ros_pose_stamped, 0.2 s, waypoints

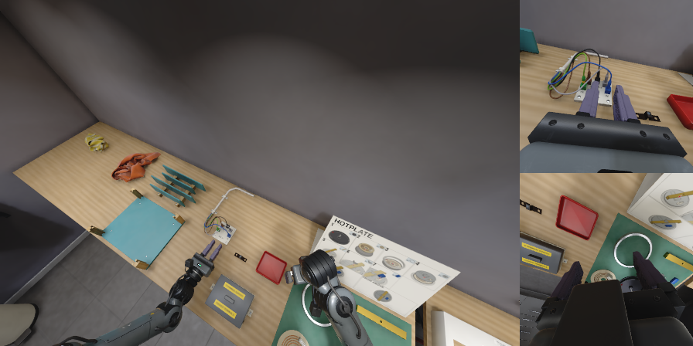R 274 -167 212, 0 0 -100, 0 -100 0, 94. L 460 160 72, 79 -58 -20, -59 -81 1, 29. Base. Camera 232 -11 918, 58 -8 -81, -14 -99 0
right_pose: {position: {x: 0.2740, y: -0.1672, z: 0.2118}, orientation: {x: -1.000, y: 0.000, z: 0.000, w: 0.000}}
right_gripper: {position: 0.0940}
left_pose: {position: {x: 0.4596, y: 0.1603, z: 0.0725}, orientation: {x: 0.737, y: -0.239, z: 0.600, w: 0.199}}
left_gripper: {position: 0.0287}
base: {forward: 0.0000, left: 0.0000, turn_left: 0.000}

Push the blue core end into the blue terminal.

right_pose: {position: {x: 0.2740, y: -0.1671, z: 0.2117}, orientation: {x: -1.000, y: 0.000, z: 0.000, w: 0.000}}
left_pose: {position: {x: 0.4447, y: 0.1828, z: 0.0864}, orientation: {x: 0.733, y: -0.243, z: 0.602, w: 0.201}}
left_gripper: {position: 0.0687}
